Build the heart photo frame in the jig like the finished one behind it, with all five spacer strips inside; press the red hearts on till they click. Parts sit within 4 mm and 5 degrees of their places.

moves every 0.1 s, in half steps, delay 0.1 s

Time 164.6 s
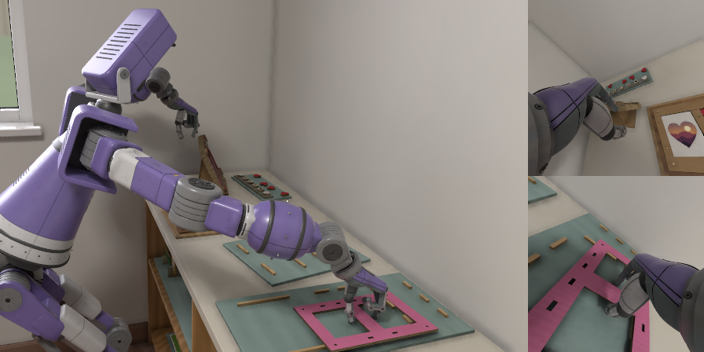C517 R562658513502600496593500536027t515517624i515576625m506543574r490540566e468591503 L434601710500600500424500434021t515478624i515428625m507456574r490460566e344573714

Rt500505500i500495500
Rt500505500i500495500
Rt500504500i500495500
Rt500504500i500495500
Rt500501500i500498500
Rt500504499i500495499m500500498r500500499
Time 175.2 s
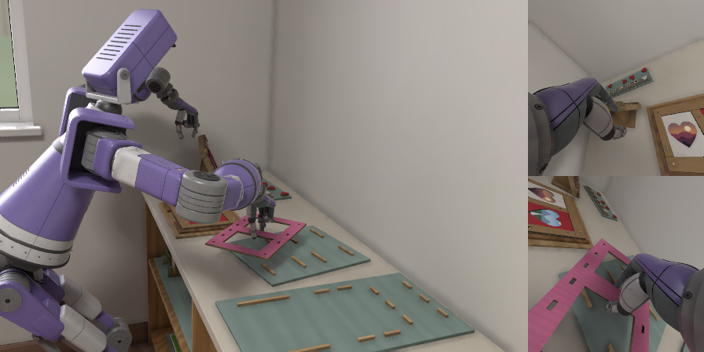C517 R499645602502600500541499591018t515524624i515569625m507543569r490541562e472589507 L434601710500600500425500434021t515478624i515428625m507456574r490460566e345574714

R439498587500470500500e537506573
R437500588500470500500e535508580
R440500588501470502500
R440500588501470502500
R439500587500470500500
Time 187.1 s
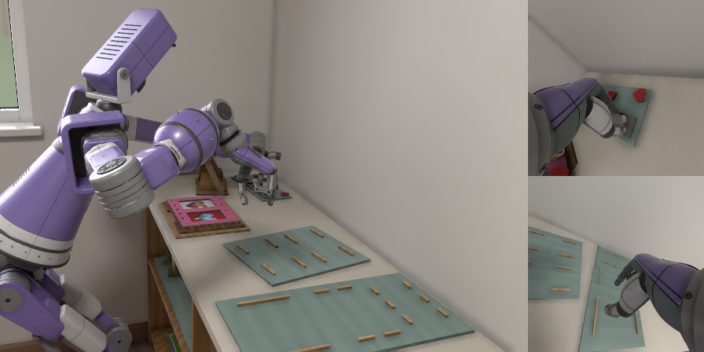C517 R500601542500600500600500503027t515518625i515576626m506543574r490540566e438576479 L507653728500600500472500404014t515474625i515435626m507456571r490459563e424600698

L448464444500504500500
L436482428498504501500
L430494421498504501500
L430498421498504501500e456508522
L427502420500504503500e461506518
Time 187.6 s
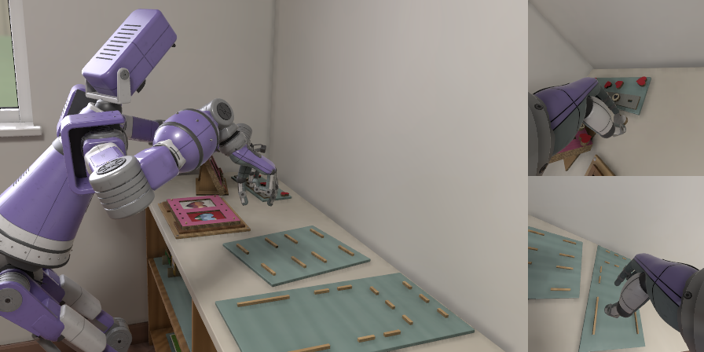C517 R500602542500600500600500503027t515518625i515576626m506543574r490540566e438576479 L492645712501600501470501405014t515474625i515435626m507456571r490459563e411601707

L429502423500504503500e469506512
L433500425498504501500
L438502432498504501500
L447506443
L460510455500502500500
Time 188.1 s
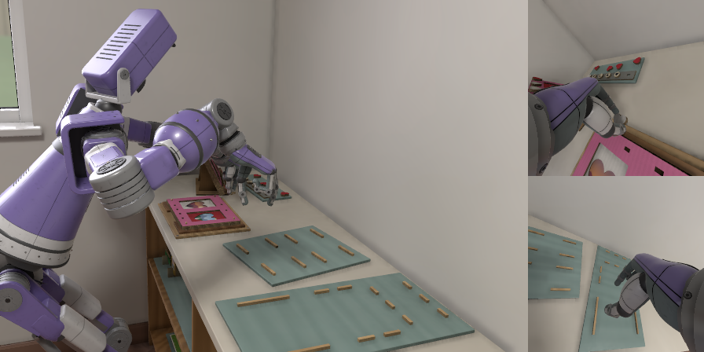C517 R500602542500600500600500503027t515518625i515576626m506543574r490540566e438576479 L474645692501600501466501406014t515474625i515435626m507456571r490459563e402604710

L476520470
L489528486
L496522495
L500510500498500501500
hold
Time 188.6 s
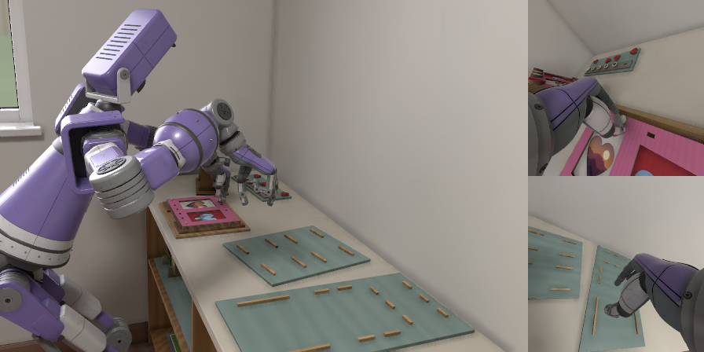C517 R500602542500600500600500503027t515518625i515576626m506543574r490540566e438576479 L468650685501600501465501406014t515474625i515435626m507456571r490459563e400607709

hold
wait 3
L501502502500502500500
L501504504499504498500
L501506504
L500506500
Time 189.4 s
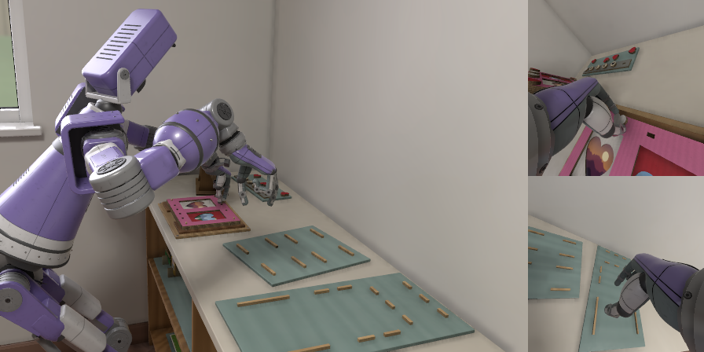C517 R500602542500600500600500503027t515518625i515576626m506543574r490540566e438576479 L468651686501600500463500407014t515474625i515435626m507456571r490459563e399607710

L500506500
L500506500
L500504500
L500504500
hold
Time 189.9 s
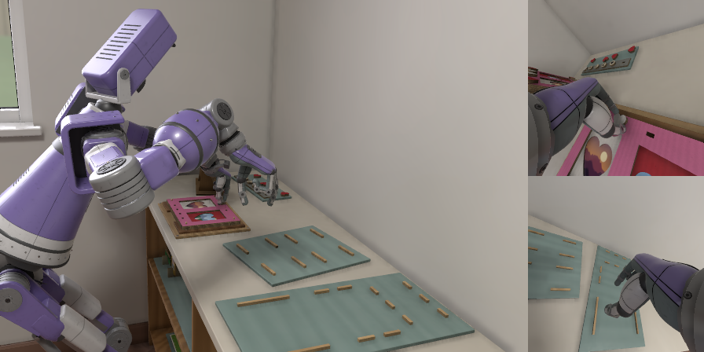C517 R500602542500600500600500503027t515518625i515576626m506543574r490540566e438576479 L468652686501600500463500407014t515474625i515435626m507456571r490459563e399608709

hold
hold
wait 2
L500502500t500498499i501502499
L500504500t500501500i500501500
Li500499500
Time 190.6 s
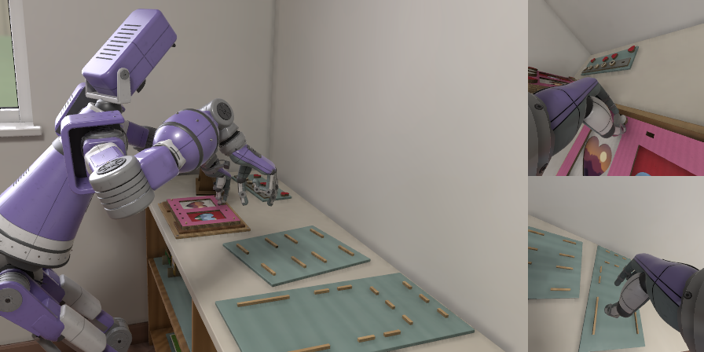C517 R500602542500600500600500503027t515518625i515576626m506543574r490540566e438576479 L468653686501600500463500407014t515475625i515435626m507456571r490459563e399608709

Lt500501500i499498500
Lt500502500i499497500
Lt500503500i500497500
Lt500507500i500492500m500500501r500500501
Lt500503499i500494499m500500502r500500502
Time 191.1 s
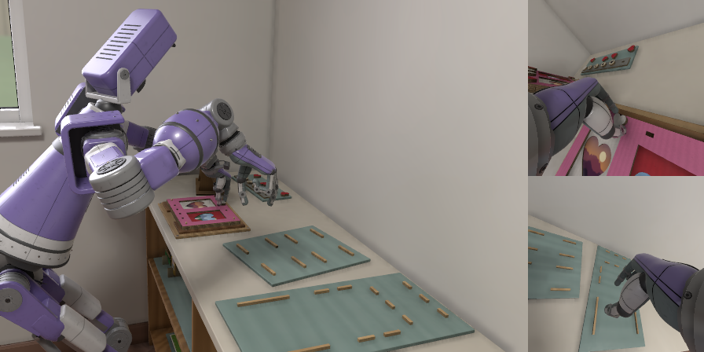C517 R500602542500600500600500503027t515518625i515576626m506543574r490540566e438576479 L468653686501600500463500407018t515477625i515432626m507456571r490459563e399608709

Lr500500503
Lm499500502
L500494500500498500500t500499500
L500478500500492500500e513488500
L500460503500486500500i500501500
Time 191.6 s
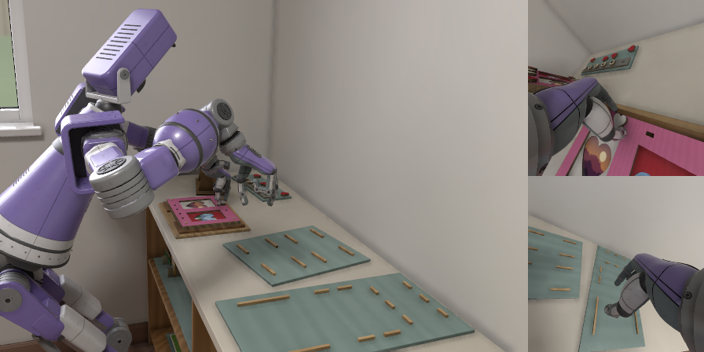C517 R500602542500600500600500503027t515518625i515576626m506543574r490540566e438576479 L468653686501600500464500407024t515480624i515426625m506456574r490459566e399608709

L500450513500480500500e520474502
L500446526501474502500e520450509
L497446538500470503500e515426516
L498448545498466501500e511416517
L499450547500466500500e507424512
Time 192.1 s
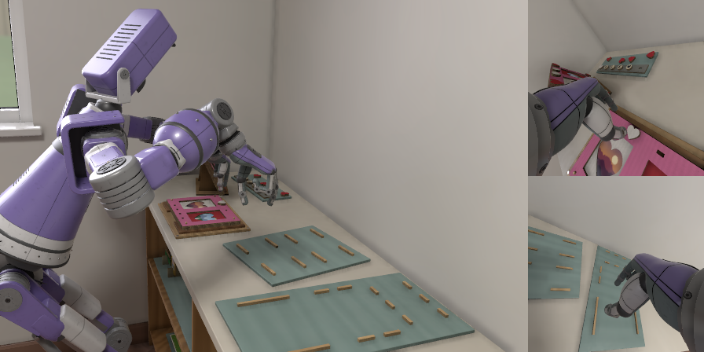C517 R500601542500600500600500503027t515518625i515576626m506543574r490540566e438576479 L468640691501600500484500401023t515480624i515427625m506456574r490459566e403597711

L497452548500466500500e503434508
L497456548500466500500e501440504
L497460551501468502500e501448502
L498464555501468502500e498458501
L496470557498468501500e502462499
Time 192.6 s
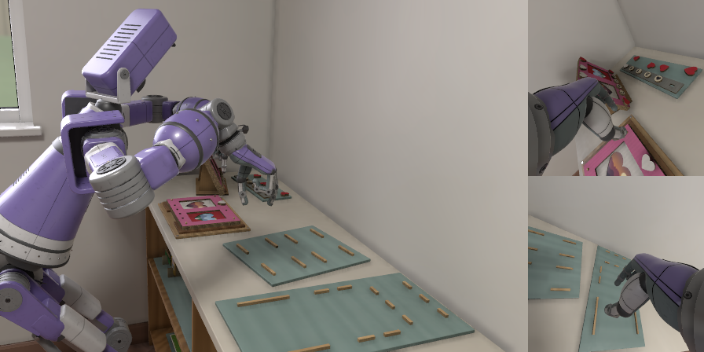C517 R500601542500600500600500503027t515518625i515576626m506543574r490540566e438576479 L467627704501600500516500401023t515480624i515427625m506456574r490459566e404579713

L496474557500470500500e499458498
L497478554500474500500e500462497
L497484548501478502500e500472497
Re503504500 L498488542501482502500e503476498
L499490537500484500500e502480496
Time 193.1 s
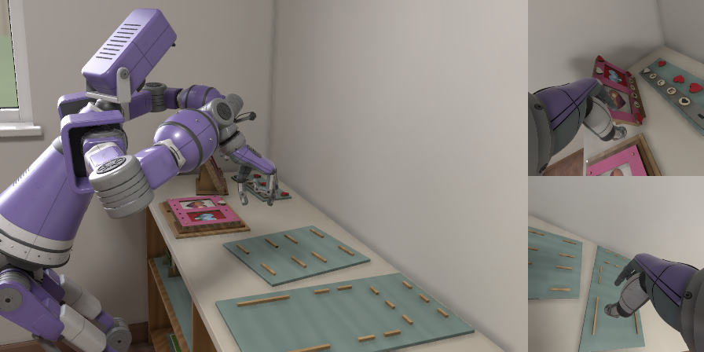C517 R500601542500600500600500503027t515518625i515576626m506543574r490540566e438575479 L466621719500600500542500409023t515480624i515427625m506456574r490459566e404569713

L498492530500488500500e502482496
hold
hold
L500500500
hold
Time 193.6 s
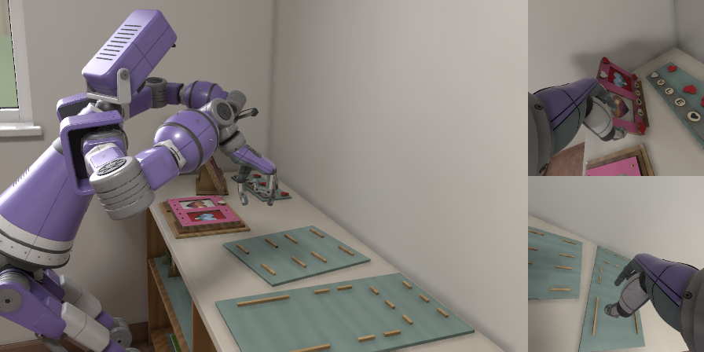C517 R500602542500600500600500503027t515518625i515576626m506543574r490540566e438576479 L466619725500600500549500413023t515480624i515427625m506456574r490459566e404565712

hold
B499503498
B499507494
B498512491
B497516488
B496519486
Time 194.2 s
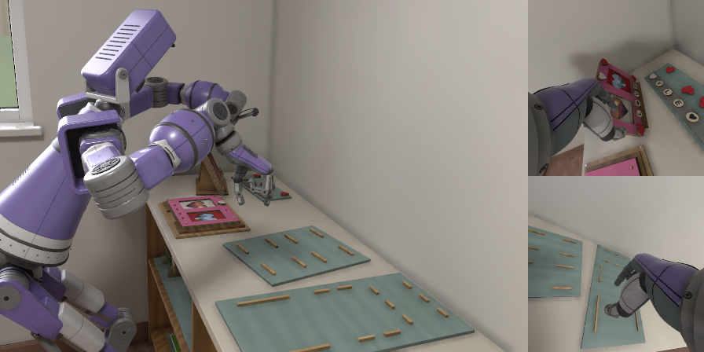C517 R497602542500600500600500501027t515518625i515576626m506543574r490540566e435576480 L467619726500600500547500412023t515480624i515427625m506456574r490459566e405565714

B495523483
B495526481
B495529478
B494532476
B494534474
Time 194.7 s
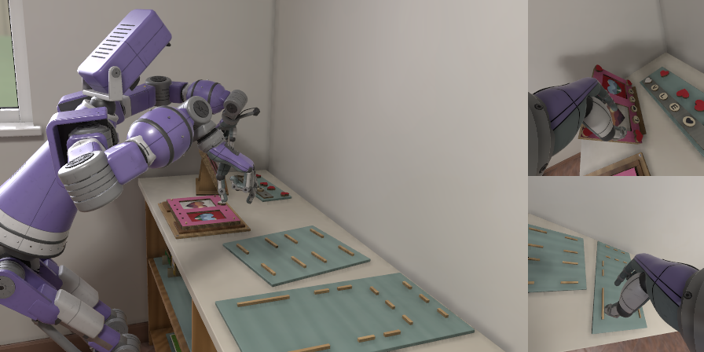C517 R486602546500600500600500493027t515518625i515576626m506543574r490540566e421576488 L469619731500600500541500409023t515480624i515427625m506456574r490459566e406566723

B494535474
B493537472
B493538471
B493538471
B493538471
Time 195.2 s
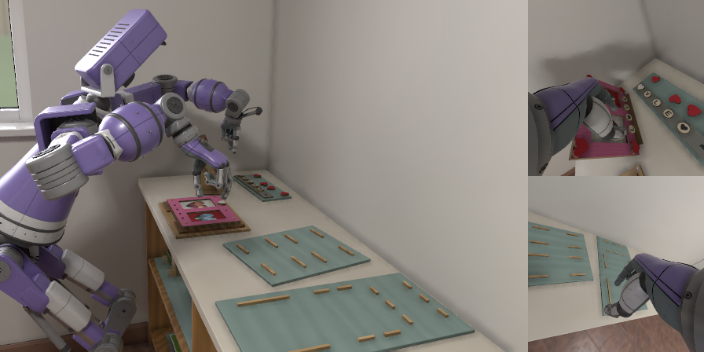C517 R470601552500600500599500483027t515518625i515576626m506543574r490540566e400576501 L473619738500600500531500405023t515480624i515427625m506456574r490459566e410566736

B493537472
B493536473
B494535474
B494533475
B494531476
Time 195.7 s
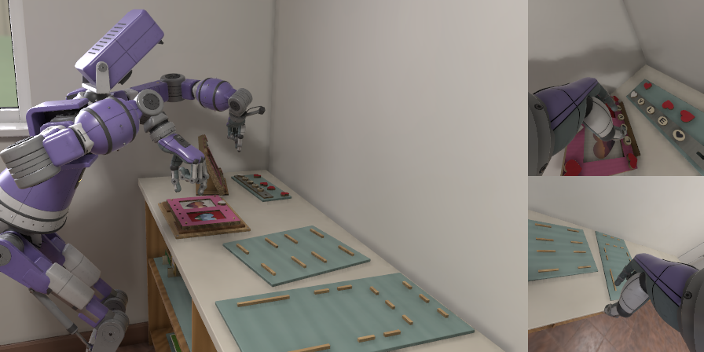C517 R456601560500600500596500473027t515518625i515576626m506543574r490540566e380576516 L478619745500600500521500402023t515480624i515427625m506456574r490459566e415566749

B495529478
B495526481
B496522483
B496518486
B497514489
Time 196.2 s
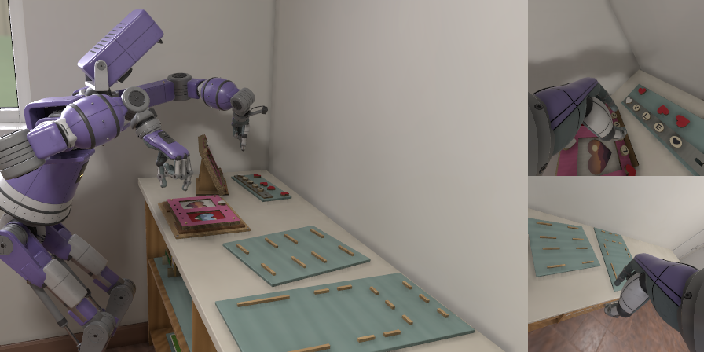C517 R446601566500600500594500466027t515518625i515576626m506543574r490540566e366576529 L482619749500600500514500401023t515480624i515427625m506456574r490459566e420566759

B498510492
B499507495
hold
hold
hold
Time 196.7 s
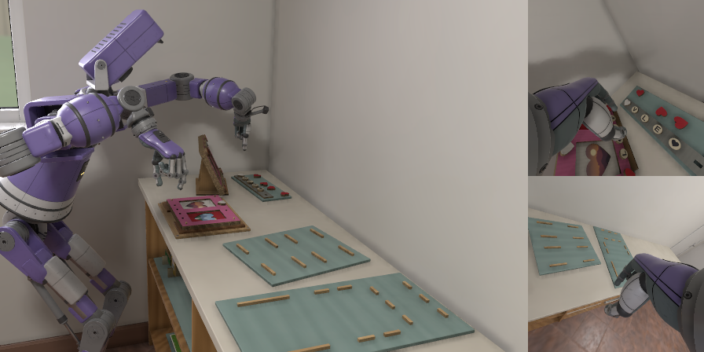C517 R443601568500600500593500464027t515518625i515576626m506543574r490540566e362576534 L483619750500600500511500401023t515480624i515427625m506456574r490459566e422566762

hold
hold
L506512519e496496503
L512526536e493496505
L517536555e493508508
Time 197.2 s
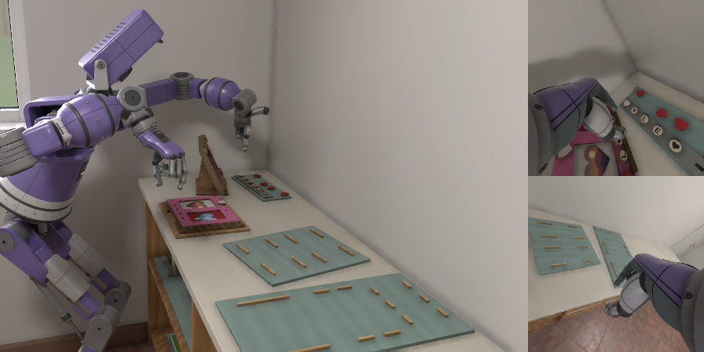C517 R443601568500600500593500464027t515518625i515576626m506543574r490540566e362576534 L484621752500600500512500401023t515480624i515427625m506456574r490459566e421565762

L521546566e495520509
L524552577e498526508
L525556582e501526503
L525554580e505530498
L524550573e507532495
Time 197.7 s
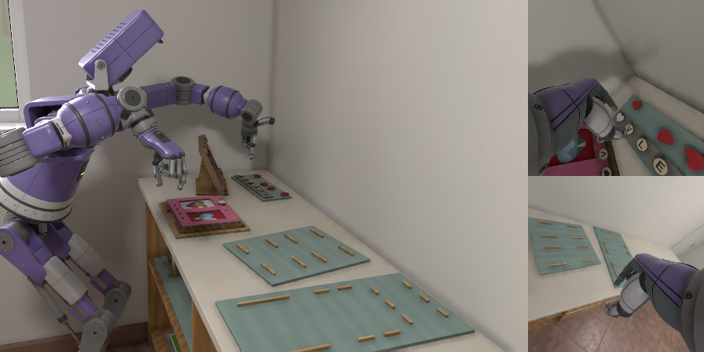C517 R443602568500600500593500464027t515518625i515576626m506543574r490540566e362576534 L490634772499600500512500401023t515480624i515427625m506456574r490459566e421570763

L520544563
L517538555
L515528540
L510520531
L506512517
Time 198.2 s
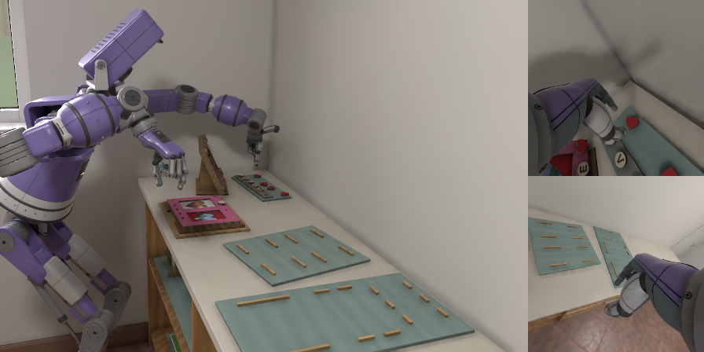C517 R443602568500600500593500464027t515518625i515576626m506543574r490540566e362576534 L495644787499600500512500401023t515480624i515427625m506456574r490459566e424578761

L503506506
hold
hold
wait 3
L499522502500498500500t500502500i500498500
L501542503500496500500
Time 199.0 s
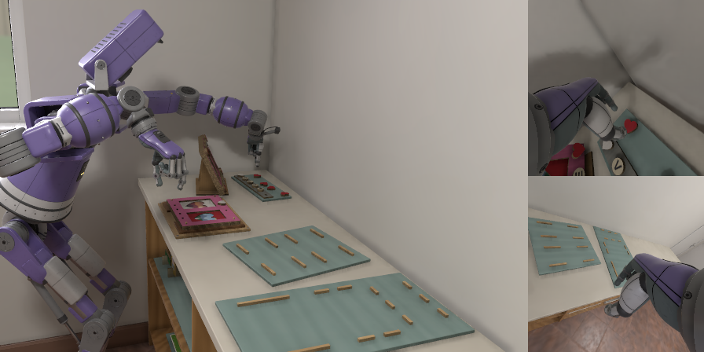C517 R443602568500600500593500464027t515518625i515576626m506543574r490540566e362576534 L496645788500600500511500401023t515480624i515427625m506456574r490459566e425579760

L503550504
L502548501501498498500
L500538500
L500528500
L500514500
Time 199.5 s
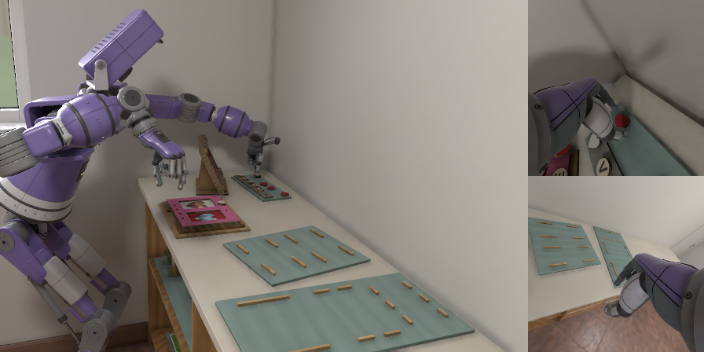C517 R443602568500600500593500464027t515518625i515576626m506543574r490540566e362576534 L496657789500600500514500401026t515481624i515425625m506456574r490459566e427586756

hold
L499502502
hold
Lt500497500i500502500
L500502500t500495500i500504500
hold
Lt500495500i500505500
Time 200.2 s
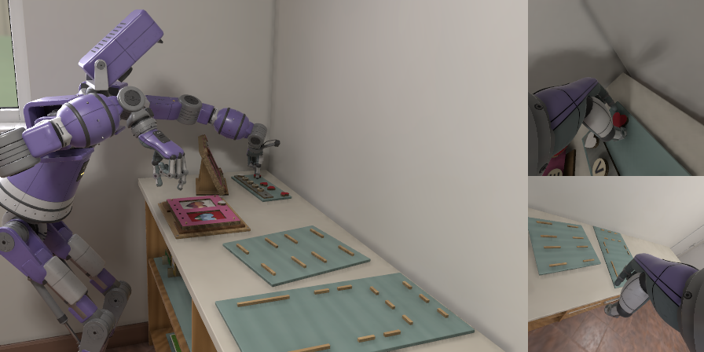C517 R443602568500600500593500464027t515518625i515576626m506543574r490540566e362576534 L496659789500600500514500401024t515480624i515426625m506456574r490459566e428587756

Lt500495500i500505500
Lt500495500i500505500
Lt500495500i500506500
Lt500494500i500506500
Lt500494500i500507500
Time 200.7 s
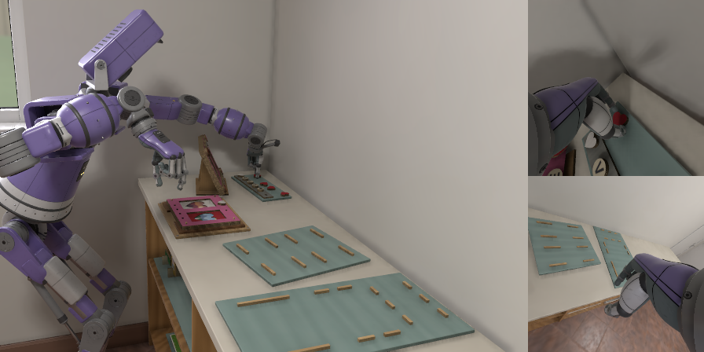C517 R443602568500600500593500464027t515518625i515576626m506543574r490540566e362576534 L496659789500600500514500401018t515476625i515430626m506456574r490459566e428587756

Lt500498499i500504499
Lr500500499
Lm500500499
hold
Lr500500499
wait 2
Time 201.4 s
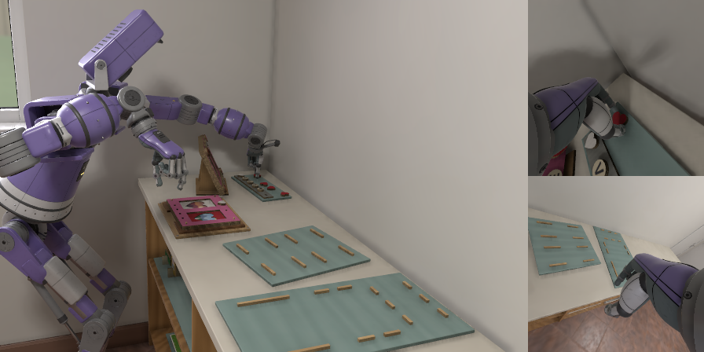C517 R443602568500600500593500464027t515518625i515576626m506543574r490540566e362576534 L496659789500600501514501401017t515475624i515431626m506456573r490459565e428587756

L501482498
L498460495497500501500
L496444477498502499500e488458521
L494444453500506500500
L492458427499508502500
